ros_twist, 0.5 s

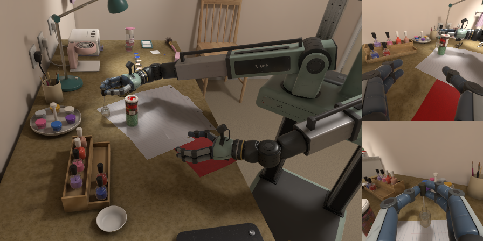R 475 -772 111, 98 -21 -4, -21 -98 -2, 9, tips 0 -13 145, 12 14 147, -12 13 146. L 517 -379 96, 21 -95 -23, -98 -21 0, 80, tips 0 49 145, 12 -48 147, -12 -48 147. Camera 1099 -67 656, -70 -41 -58, -55 83 8

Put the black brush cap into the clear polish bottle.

right_twist: {linear: {x: -0.001, y: -0.001, z: -0.025}, angular: {x: 0.00, y: 0.00, z: 0.00}}
right_gripper: {position: 0.000}
right_thumb: {thumb_x: 0.000, thumb_y: 0.000, thumb_z: 0.000}
right_index: {index_x: 0.000, index_y: 0.000, index_z: 0.000}
right_middle: {middle_x: 0.000, middle_y: 0.000, middle_z: 0.000}
left_twist: {linear: {x: 0.000, y: 0.000, z: 0.000}, angular: {x: 0.00, y: 0.00, z: 0.00}}
left_gripper: {position: 0.080}
left_thumb: {thumb_x: 0.000, thumb_y: 0.000, thumb_z: 0.000}
left_index: {index_x: 0.000, index_y: 0.000, index_z: 0.000}
left_middle: {middle_x: 0.000, middle_y: 0.000, middle_z: 0.000}
